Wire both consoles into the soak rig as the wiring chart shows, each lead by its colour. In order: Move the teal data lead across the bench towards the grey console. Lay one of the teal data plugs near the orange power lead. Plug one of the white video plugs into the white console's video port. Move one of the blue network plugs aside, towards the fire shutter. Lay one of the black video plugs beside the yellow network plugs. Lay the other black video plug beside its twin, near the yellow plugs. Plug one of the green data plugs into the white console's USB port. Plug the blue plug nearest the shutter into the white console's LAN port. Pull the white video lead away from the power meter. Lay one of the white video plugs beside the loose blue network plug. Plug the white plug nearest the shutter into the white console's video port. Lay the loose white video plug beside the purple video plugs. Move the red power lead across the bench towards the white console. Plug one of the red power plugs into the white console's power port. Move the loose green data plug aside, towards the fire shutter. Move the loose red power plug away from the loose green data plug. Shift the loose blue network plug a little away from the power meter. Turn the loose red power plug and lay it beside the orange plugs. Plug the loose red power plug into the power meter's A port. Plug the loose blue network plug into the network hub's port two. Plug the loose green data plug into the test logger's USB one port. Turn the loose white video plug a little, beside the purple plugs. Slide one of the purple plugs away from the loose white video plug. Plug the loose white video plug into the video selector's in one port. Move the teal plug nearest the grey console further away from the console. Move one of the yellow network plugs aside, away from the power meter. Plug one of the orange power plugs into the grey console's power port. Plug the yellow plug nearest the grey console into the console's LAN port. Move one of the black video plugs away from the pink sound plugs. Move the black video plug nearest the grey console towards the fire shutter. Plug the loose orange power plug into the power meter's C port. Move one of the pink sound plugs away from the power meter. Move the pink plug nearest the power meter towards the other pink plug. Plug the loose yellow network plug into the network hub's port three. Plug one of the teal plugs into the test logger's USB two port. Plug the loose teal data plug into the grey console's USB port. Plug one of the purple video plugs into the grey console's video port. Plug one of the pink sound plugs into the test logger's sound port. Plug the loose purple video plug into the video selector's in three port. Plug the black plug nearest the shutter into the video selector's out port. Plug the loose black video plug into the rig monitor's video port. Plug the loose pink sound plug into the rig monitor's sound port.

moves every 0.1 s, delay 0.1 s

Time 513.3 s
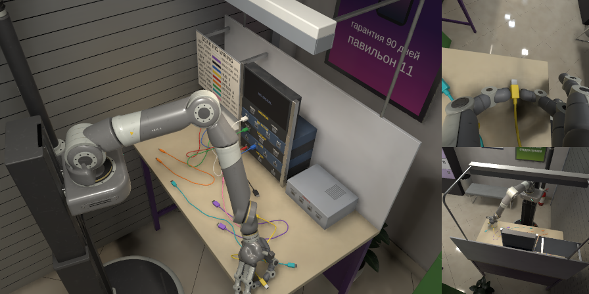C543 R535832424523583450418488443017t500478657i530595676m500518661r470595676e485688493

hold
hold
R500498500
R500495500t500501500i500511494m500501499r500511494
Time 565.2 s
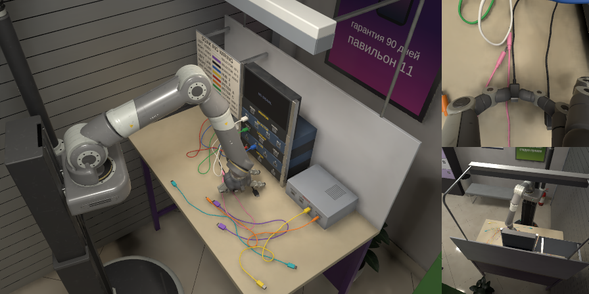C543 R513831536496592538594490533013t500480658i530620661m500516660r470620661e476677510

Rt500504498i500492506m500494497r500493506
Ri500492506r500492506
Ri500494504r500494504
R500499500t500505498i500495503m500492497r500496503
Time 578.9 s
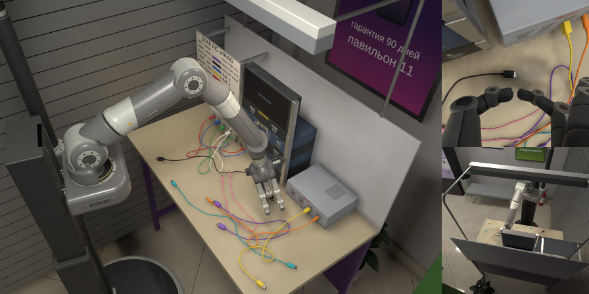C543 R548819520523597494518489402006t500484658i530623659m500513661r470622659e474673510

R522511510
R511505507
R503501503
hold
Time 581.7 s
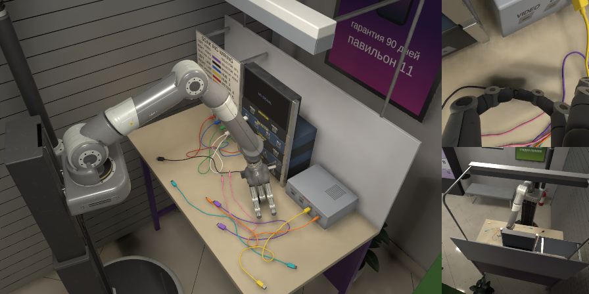C543 R541826521522597492507491401006t500484658i530623659m500513661r470622659e473676515

hold
R497496498499504500500t500496500m500504500
R495492496499508500500t500489500m500512500
R493493496500512499500
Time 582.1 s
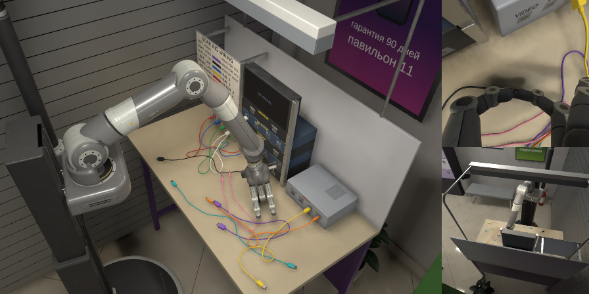C543 R541825521521597491504490401008t500483658i530623659m500514661r470622659e473675515

R492497495500515500500
R491499494500516500500
R490499493500517500500
R490499493500517500500
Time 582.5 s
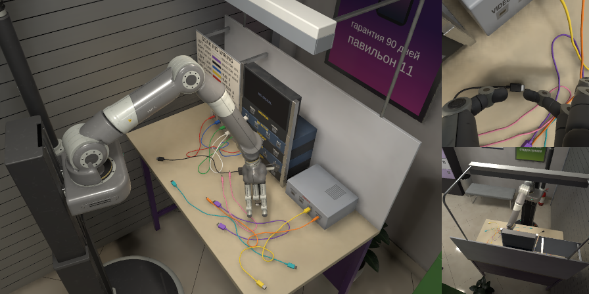C543 R538823518519597487483490402028t500474658i530623659m500525661r470622659e470674520

R492500494499517500500
R493501495499517500500
R495500497499517500500
R497500498500517500500
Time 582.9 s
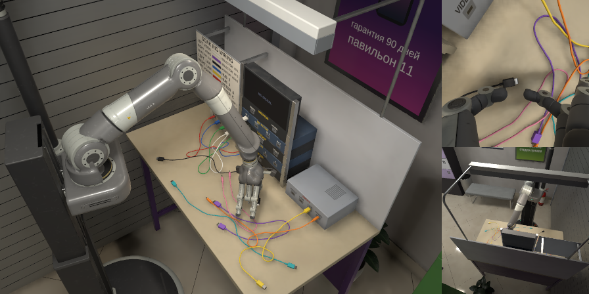C543 R534823516515597482457490410029t500473658i530623659m500525661r470622659e467674525

R498500498500517500500
R500500499500517501500
R502500501500517501500
R504500502499517500500e501510505
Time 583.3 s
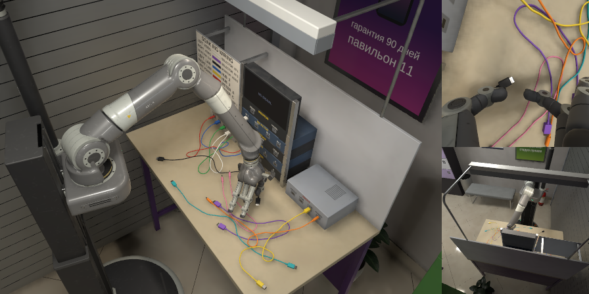C543 R533823515510597479435490425029t500473658i530623659m500525661r470622659e466677528

R505500502499517500500
R507500503500517500500
R507501504500516500500
R507501503500515500500
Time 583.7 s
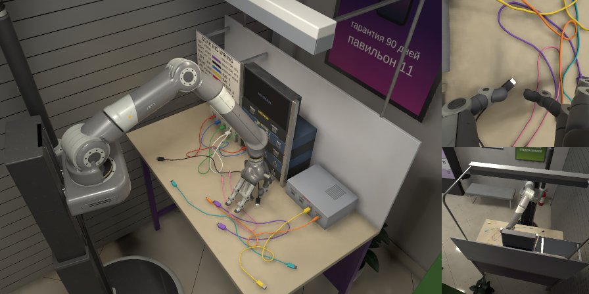C543 R535823516504597477417490445029t500473658i530623659m500525661r470622659e467682530

R506502503500514500500
R505504502500511500500
R504507502500507500500
R503505501
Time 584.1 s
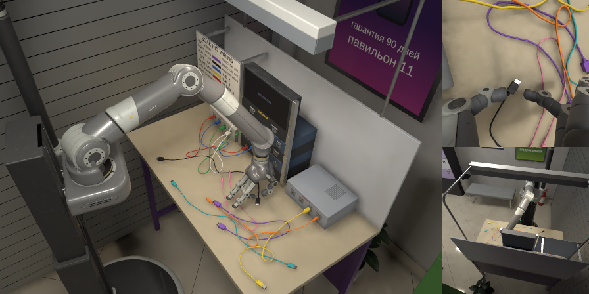C543 R537824517498597476408490463029t500473658i530623659m500525661r470622659e468688531

R501502500
hold
hold
R498505501501505500500
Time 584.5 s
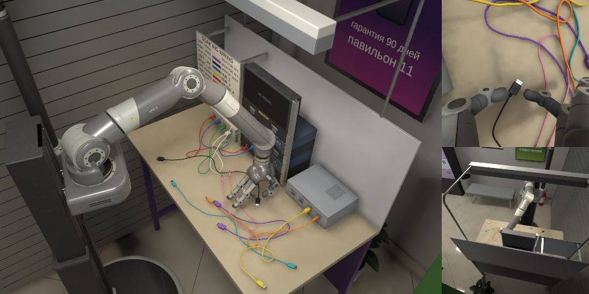C543 R538826518498597476407490466029t500473658i530623659m500525661r470622659e469690531

R497510502501510500500e500511504
R498514501500507500500e498515507
R499515501e500514504
R500512500e501510501
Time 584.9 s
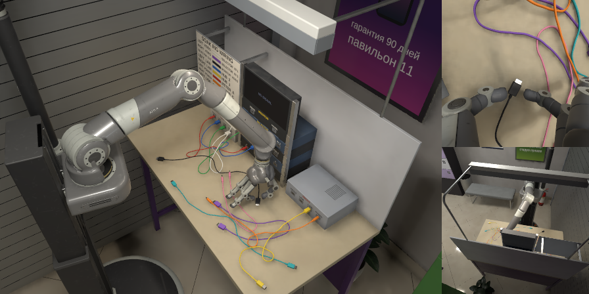C543 R537829518496597477404490475029t500473658i530623659m500525661r470622659e469694533

R500507499e500507502
Re500501500
hold
R500502500t500499501
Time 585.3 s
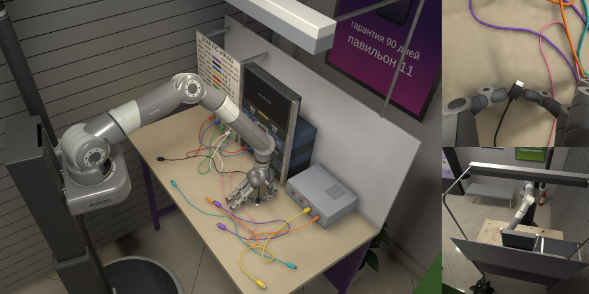C543 R537833518496597477404490475028t500474657i530623659m500525661r470622659e469697533

hold
Rt500504501i500502498m500495499r500502498
Rm500494499
hold
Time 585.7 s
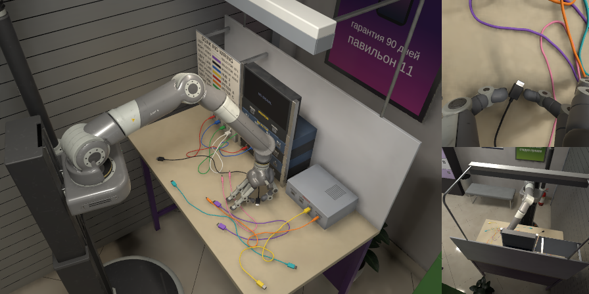C543 R538833518496597477404490475027t500474657i530623659m500525660r470622659e469697533

Rt500503501m500495500r500503497
Rt500498500m500499499
Rt500500499i500499500m500496498r500501499
Rt500501499i500495504m500495497r500496503
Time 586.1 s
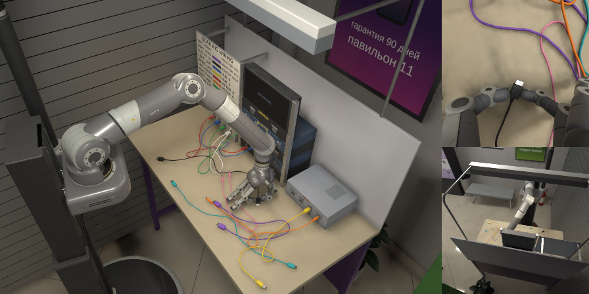C543 R538833518496597477404490475019t500477658i530622660m500520660r470621660e469697533

R499501500500500500500t500503499i500492506m500495498r500493506
Ri500494505r500493506
Ri500496503r500495504
Rm500496499r500495503
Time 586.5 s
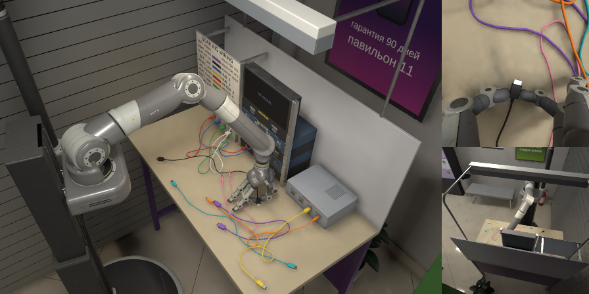C543 R537833518496597477404491475017t500477657i530610669m500518659r470614666e469697533

Rt500503499i500498501
R498495500500499500500t500505499i500499500m500493498
R496483500500496500500t500507497m500491496r500493504
R493472500500491500500i500496502r500493504
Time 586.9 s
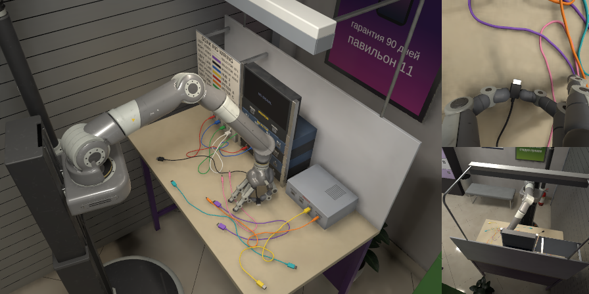C543 R537832518496597477404490474015t500478657i530608670m500516659r470610669e469696533

R489467500500486500500t500506498i500493504m500492497r500493504
R486467501500484500500i500492504m500493498r500493504
R485468503500483500500i500494503m500492497
R484469504499483500500t500506497i500495502m500490495r500496502
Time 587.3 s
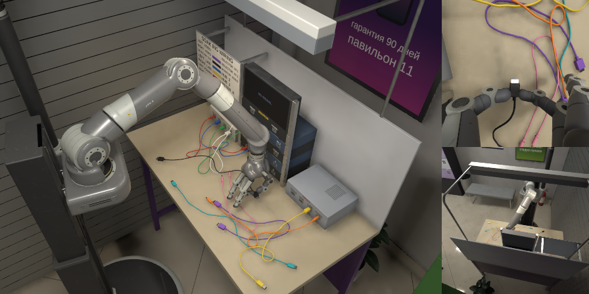C543 R533819519501597478411491456013t500480657i530602673m500516660r470601673e463680534

R483470505499483501500i500495502
R483471506499483501500t500508497m500489495
R484473506500482500500i500497501r500498500
R483475507500482500500
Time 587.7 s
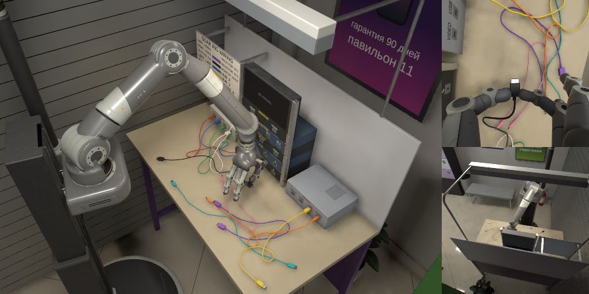C543 R525805521507597478426491434012t500480657i530596675m500516660r470598675e454664533

R482475507499483501500t500507496m500488494r500498501
R482476508499483501500
R482477509500483500500
R481479510500483500500
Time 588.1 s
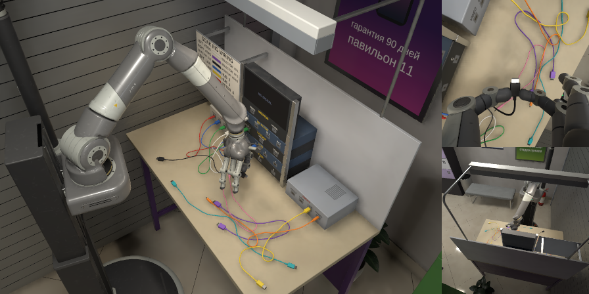C543 R518794524513597481447490416012t500481658i530594676m500516661r470596676e445651530

R481479510499483501500
R481480511499483501500
R481481512500483500500
R481482512500483500500
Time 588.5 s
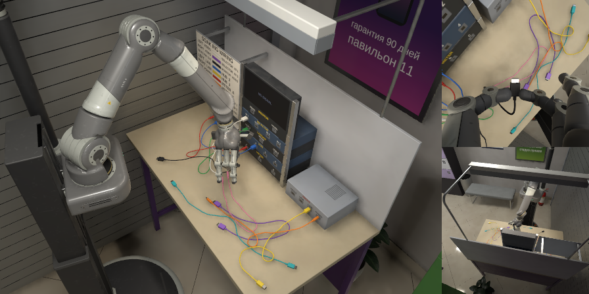C543 R510785529518597484471490405012t500481658i530594676m500516661r470595677e436641526

R481483512500483501500
R481484513500482501500
R481485514500482500500
R480486514500483500500e486486485
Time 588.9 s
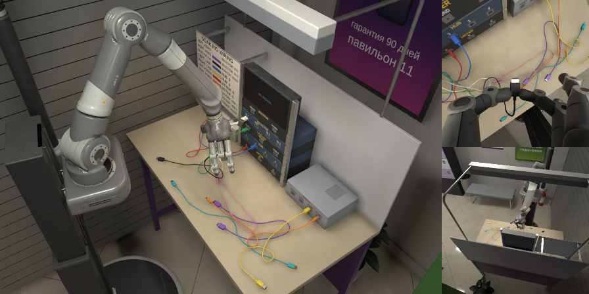C543 R501777535521597490498490400012t500481658i530594676m500516661r470595677e428633520

R479487515499483500500e488488485
R481488515500483500500e488489486
R481489516500483501500
R480490517500482501500
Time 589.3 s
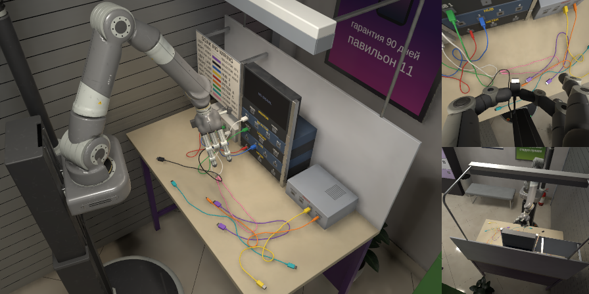C543 R492771541524597496525490404012t500481658i530594676m500516661r470595677e421627514

R480491517500482500500
R481492517500483500500
R481492517500483501500
R481493518500483501500
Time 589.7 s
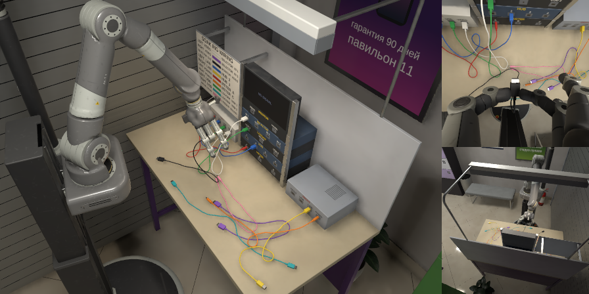C543 R484767549524597502550489414012t500481658i530594676m500516661r470595677e416624509

R481494518500483500500
R481495519500482500500
R481495519500482501500
R481496519500483501500
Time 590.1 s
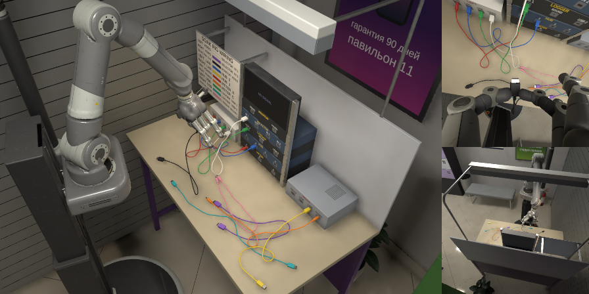C543 R475764558523597508572489431012t500481658i530594676m500516661r470595677e414622506

R481497520500483501500
R481497520500482500500
R482498520501482500500
R482498520501483501500
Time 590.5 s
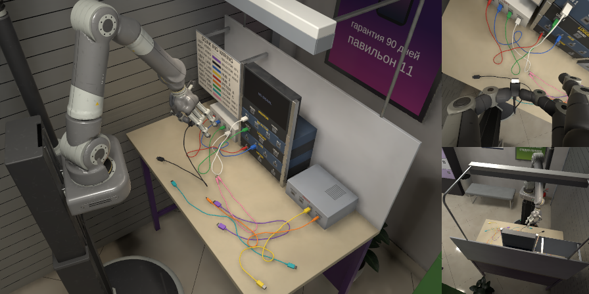C543 R467762567520597513588489453012t500481658i530594676m500516661r470595677e413622505

R483499519500484501500
R485499517500486500500
R488499514500489500500
R493500509500493501500
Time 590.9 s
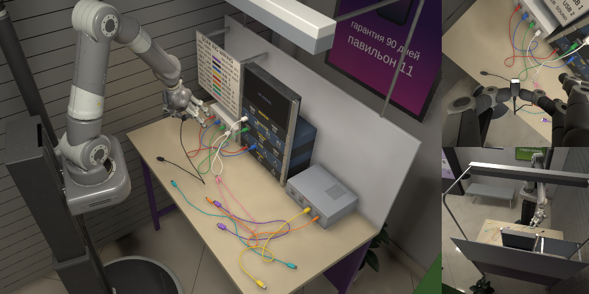C543 R459762575515597518596489476012t500481658i530594676m500516661r470595677e413622506

R497500503t500506497m500490495r500499500
R500500500t500505497m500491495
R500500500501500500500t500503498m500494497
Ri500501500r500502499
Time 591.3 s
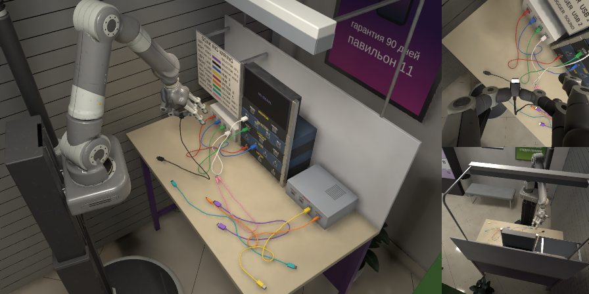C543 R457762578514597519598490482012t500481658i530594676m500516661r470594677e414622506

Ri500502499
Ri500502499r500503499
hold
hold
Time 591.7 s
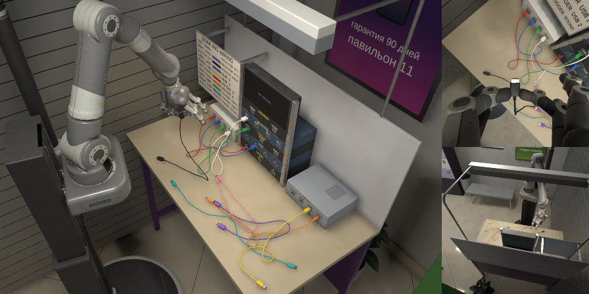C543 R457762578514597519598490482012t500481658i530596675m500516661r470596676e414622506

hold
hold
hold
hold
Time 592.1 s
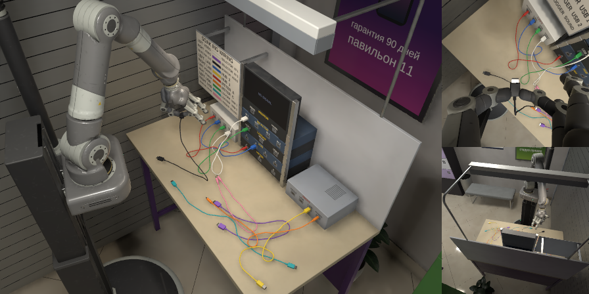C543 R457762578514597519598490482012t500481658i530596675m500516661r470597675e414622506

hold
hold
R495502507499496500500
R490505515499491500500
R485510523500486500500
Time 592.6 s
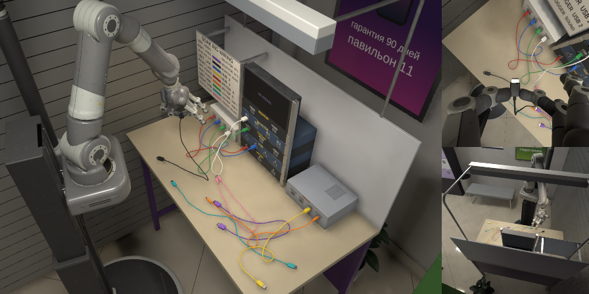C543 R456762579513597519598490485012t500481658i530596675m500516661r470597675e414622507

R482513527500484500500i500501500
R480515529500483500500t500504498i500500501m500492496r500499500
R479517530501483500500t500505497i500499501m500491495r500498500
R479521530501483500500t500506497i500498501m500490495
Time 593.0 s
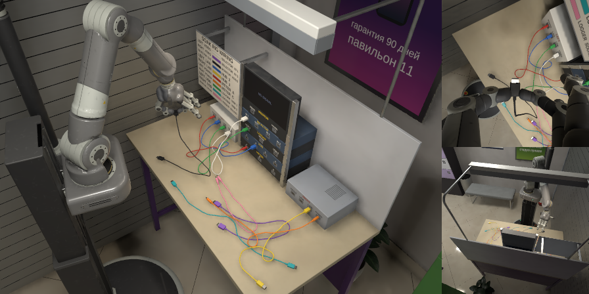C543 R448768590509597521599490508012t500481658i530597675m500516661r470597676e418627515

R478524530500482500500m500489494r500499500
R478528529500482500500t500507496i500499500m500488493
R478531528501483500500i500499500
R479533527501484500500t500508496m500487494r500500501
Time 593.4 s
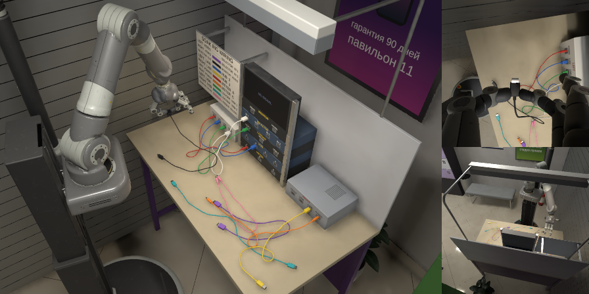C543 R439779604503597522593490535012t500481658i530595676m500516661r470595676e423635527

R480535526501485500500
R480537523501486500500
R481538521501487500500
R481540520501488500500
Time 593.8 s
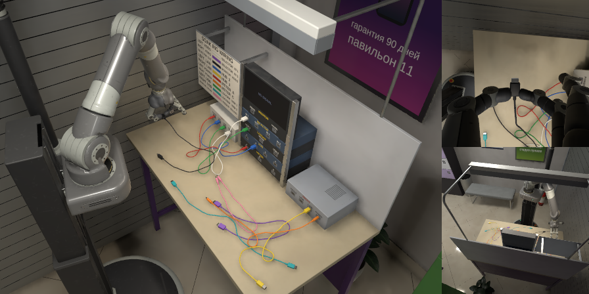C543 R429794615497597522582490556012t500481658i530595676m500516661r470595676e427648540

R482541519500490500500
R483541518500492500500
R483542517501494500500
R484540515501495500500
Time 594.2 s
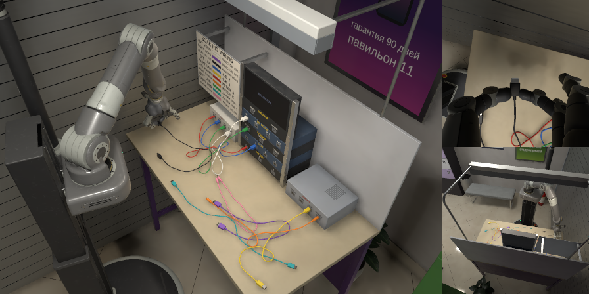C543 R421813624493598521572490569012t500481658i530595676m500516661r470595677e428665553

R485536514501497500500
R487529512501498500500
R489521509
R494511505
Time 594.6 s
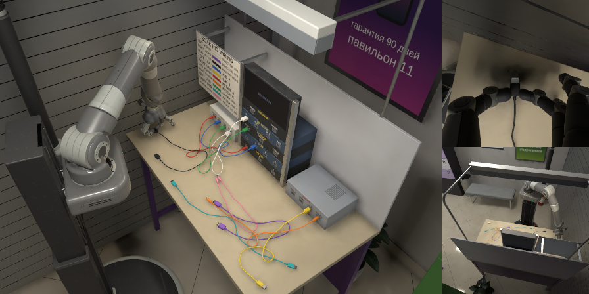C543 R414829631492598521568491573012t500481658i530595676m500516661r470595677e425680561

hold
hold
hold
R500500500500500500500
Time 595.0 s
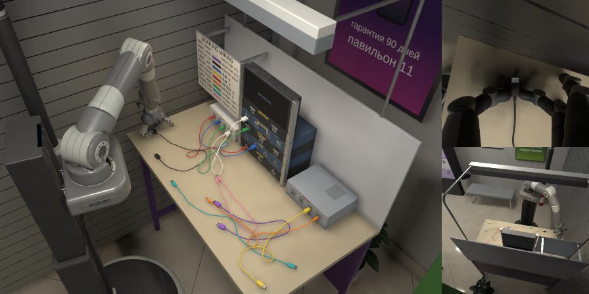C543 R413831632493597522568489572012t500481658i530595676m500516661r470597675e423681563

hold
hold
hold
R500500500500500500500
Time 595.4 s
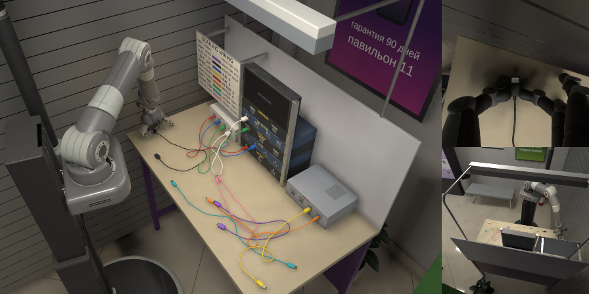C543 R413831632493597522568488572012t500481658i530595676m500516661r470597676e422681563

hold
hold
hold
Rt500507496r500499500
